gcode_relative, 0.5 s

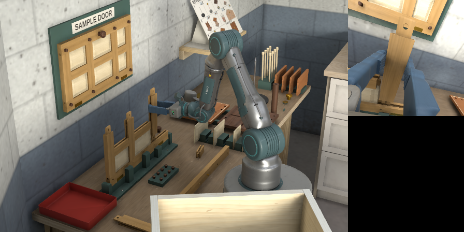R 619 -225 269, 100 -3 -6, -3 -100 -1, 44. Base. Camera -508 1792 1310, 41 -80 -43, -89 -45 0

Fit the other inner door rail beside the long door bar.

G91 G1 X0.7 Y12.7 Z-7.4 A-0.6 B0.5 C-0.4 S33.9
